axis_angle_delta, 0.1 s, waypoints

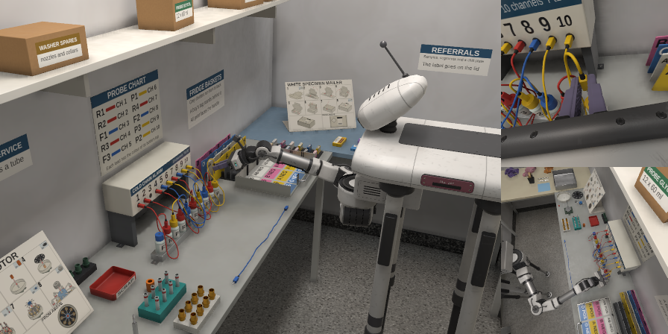R 885 -238 1021, 89 20 -42, 22 -98 0, 11. Base. Camera 18 1495 1934, 34 -84 -43, -93 -38 0

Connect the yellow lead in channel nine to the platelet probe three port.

position: 0.1 -0.4 -1.8; rotation: -0.72 0.42 0.55 1.2; gripper: 0.0
base: 0.0 0.0 0.0
